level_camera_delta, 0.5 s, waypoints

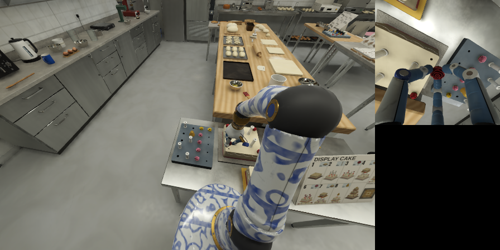R 240 623 401, 0 100 0, -98 0 21, 22, tips 0 -19 146, 17 9 146, -16 9 146. Base. Camera 801, 0 76 65, 100 0 0

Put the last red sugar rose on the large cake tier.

R518534508500501500485t500518491i478488487m521486486 B500500500
